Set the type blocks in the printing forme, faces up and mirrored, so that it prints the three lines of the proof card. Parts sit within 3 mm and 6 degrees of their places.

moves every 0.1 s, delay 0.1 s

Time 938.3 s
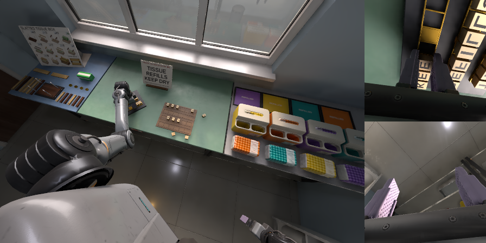C566 R584694189500600500430500571094e582598121 L404707376500600500447500585023e425645288 E545566

hold
hold
hold
hold
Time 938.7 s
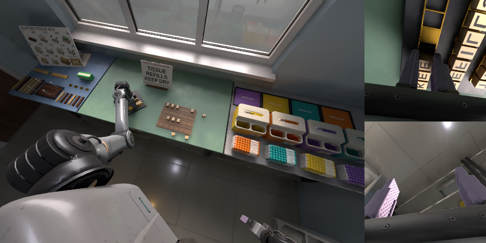C566 R584694189500600500430500571094e582598121 L404708376500600500447500585036e425645288 E545566

hold
L500498501
L500489500
L502480499
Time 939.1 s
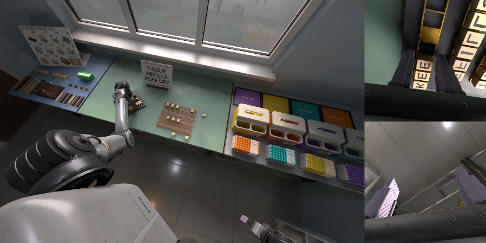C566 R584694189500600500430500571094e582598121 L404706376500600500447500585036e425645288 E545566

L511482496500503499500
L522489492500506499500
L535495487500510500500
L545499483500513500500
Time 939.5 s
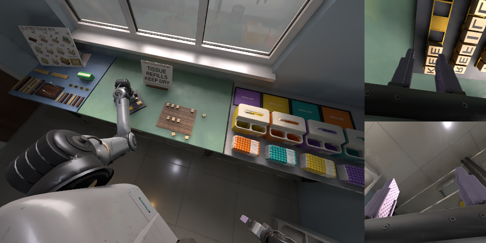C566 R584694189500600500430500571094e582598121 L416700371500600500457500590036e429647283 E545566

L553501480500515500500
L557501479500516500500
L558500478499516500500
L558500478499516500500
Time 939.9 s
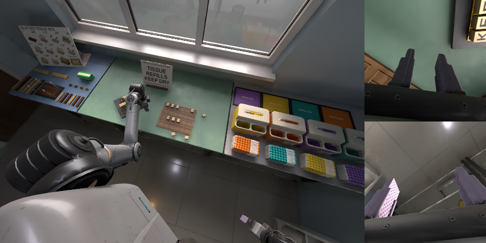C566 R584694189500600500430500571094e582598121 L438700363500600500477500597036e435650273 E545566

L558501478500516500500
L558501478500516499500e505502486
L558500478499517499500e505501490
L557500479500517499500e508500494
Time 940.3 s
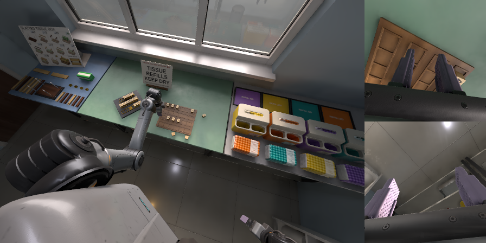C566 R584694189500600500430500571094e582598121 L464700353500600500502500600036e438651267 E545566

L554500480500515500500
L549500481500513500500
L539501486500511499500
L529502490500508499500
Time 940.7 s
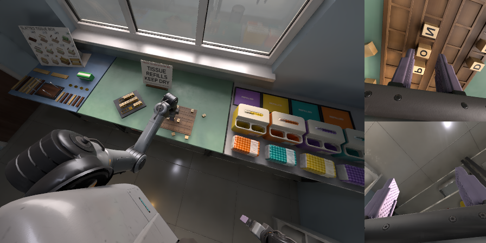C566 R584694189500600500430500571094e582598121 L485700345500600500523500597036e441651266 E545566

L517504494500505500500
L507506497
hold
hold
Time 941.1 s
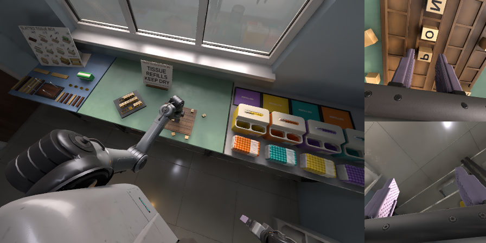C566 R584694189500600500430500571094e582598121 L490702343500600500527500596036e441651267 E545566

hold
L500509500
L499517500499501500500
L499516500
L500510501
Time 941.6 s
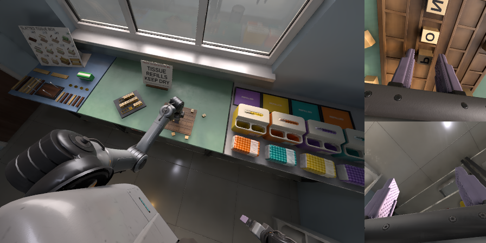C566 R584694189500600500430500571094e582598121 L490707343500600499528501596036e441651268 E545566

hold
hold
L500500500501500499464
hold
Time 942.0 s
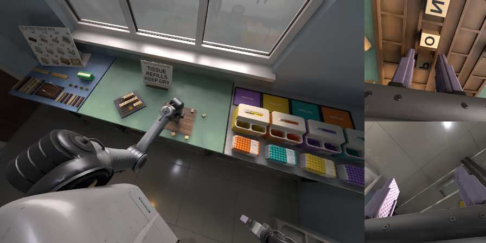C566 R584694189500600500430500571094e582598121 L490708343500600500528500596036e441651267 E545566

L500500499500500500500
hold
L500500500
hold
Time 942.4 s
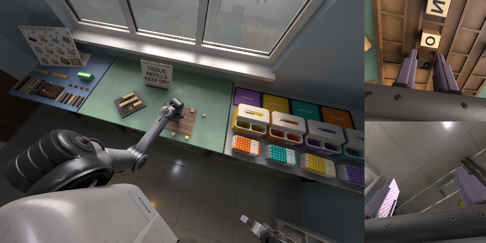C566 R584694189500600500430500571094e582598121 L490708343500600500528500596023e441651267 E545566

hold
hold
L500489500
L498478501
L490477504500497500500
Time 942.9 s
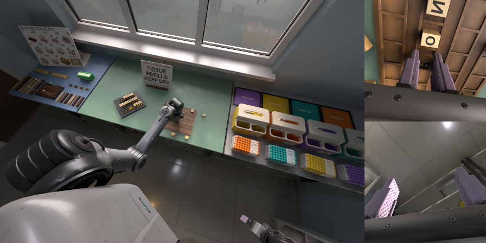C566 R584694189500600500430500571094e582598121 L490705343500600500528500596023e441651267 E545566

L479482507500494500500
L464491512500490500500
L452497516500487501500
L444500518500485501500
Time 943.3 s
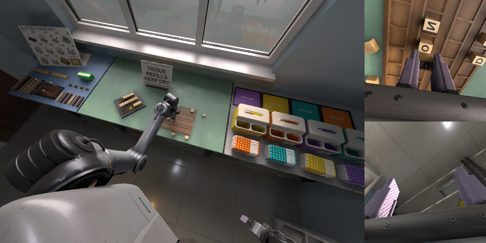C566 R584694189500600500430500571094e582598121 L478699347501600500516500599023e440651265 E545566

L440500519500484500500
L439500520500484500500
L440500520500484501500
L439500521500484501500
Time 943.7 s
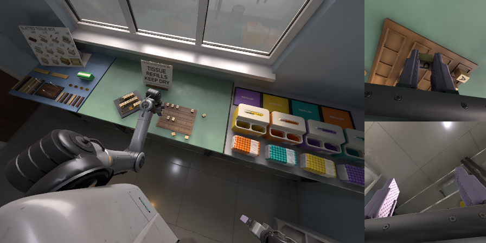C566 R584694189500600500430500571094e582598121 L451699356501600500492500600023e437651268 E545566

L438499521500484500500
L439499520500483500500
L440500520500483501500
L443500519501485501500
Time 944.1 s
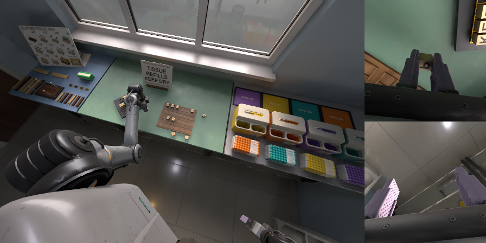C566 R584694189500600500430500571094e582598121 L424699365501600499467501594023e432649277 E545566

L448500517501486501500
L459501513500489501500
L471502510500492500500
L483504505500495500500
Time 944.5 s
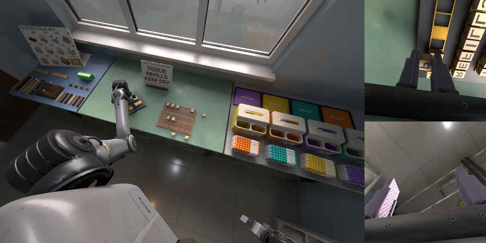C566 R584694189500600500430500571094e582598121 L403699372500600500450500586023e426647285 E545566

L492505502
hold
hold
L500500500
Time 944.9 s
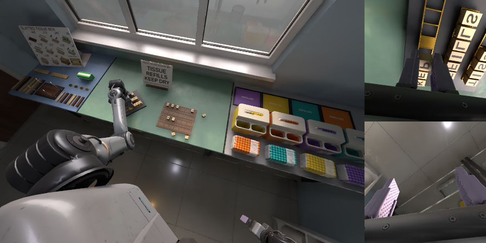C566 R584694189500600500430500571094e582598121 L400701373500600500447500585023e425646286 E545566

hold
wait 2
L500509501
L500517501
L500516500
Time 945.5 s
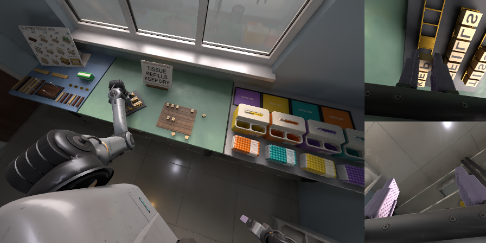C566 R584694189500600500430500571094e582598121 L400704373500600500447501585023e424646286 E545566

L500511499
L500506500
hold
hold
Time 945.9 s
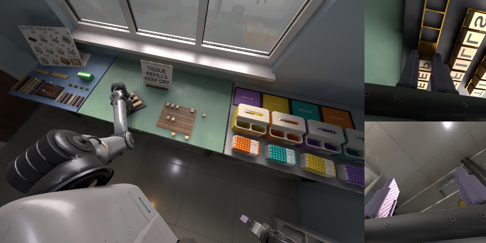C566 R584694189500600500430500571094e582598121 L400707373500600500447500585023e424646286 E545566

L500501500500500500513
hold
hold
hold
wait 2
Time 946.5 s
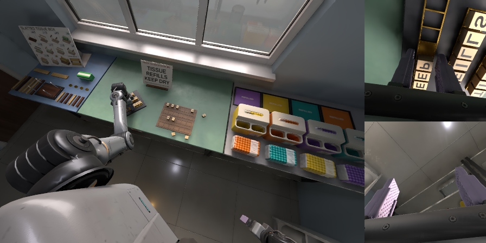C566 R584694189500600500430500571094e582598121 L400708373500600500447500585036e424646286 E545566

L500494500
L500483500
L506480500500501500500
L516486500500504500500
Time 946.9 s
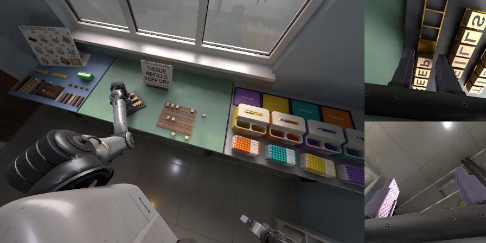C566 R584694189500600500430500571094e582598121 L400703373500600500447500585036e425646286 E545566

L529493500500508500500
L542497500500511500500
L551499500500514500500
L557500500500516500500
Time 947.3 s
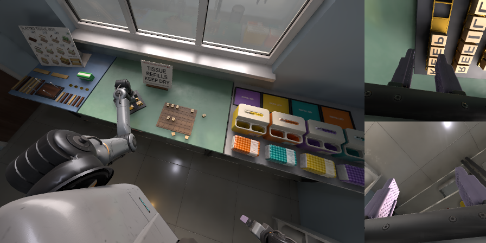C566 R584694189500600500430500571094e582598121 L415700373500600500459500591036e430648283 E545566

L559500500500516500500
L560500500500516500500
L559501500500516499500
L559501500500517499500
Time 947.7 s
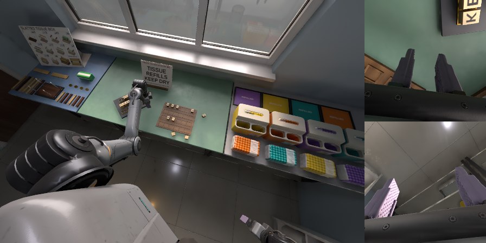C566 R584694189500600500430500571094e582598121 L441700373499600500483500599036e436648283 E545566

L560500499500517500500
L560499499500516500500
L557500500499515499500
L553500500500515499500
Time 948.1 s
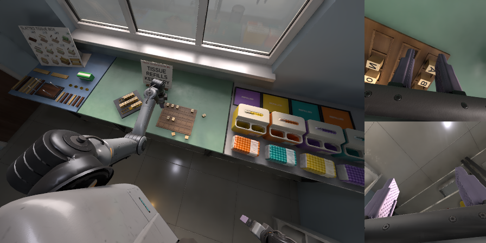C566 R584694189500600500430500571094e582598121 L468700372499600500509500600036e443646287 E545566

L546500500500513499500
L535502500500509500500
L523503500500506500500
L511505500
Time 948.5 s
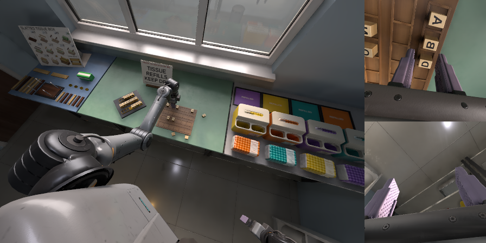C566 R584694189500600500430500571094e582598121 L486701372499600500526500597036e448643291 E545566

L504505500500501499500
hold
hold
hold
